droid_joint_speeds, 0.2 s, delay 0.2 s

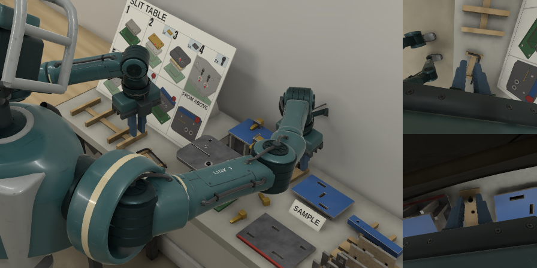R joints 77 26 -85 43 -102 73 -146, 652 -287 31, 16 -4 -99, -28 -96 -1, 22. L joints 68 21 -68 89 65 -105 -51, 490 89 92, 3 8 -100, 93 -38 0, 14. Torso joints 424. Base. Camera -498 -694 1070, 67 40 -62, 52 -86 0

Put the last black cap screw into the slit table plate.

[0.00, 0.00, 0.00, -0.01, 0.00, 0.00, 0.00, 0.94, 0.00, 0.00, 0.00, 0.00, 0.00, 0.00, 0.00, 0.87, 0.000, 0.000, 0.000, 0.00]
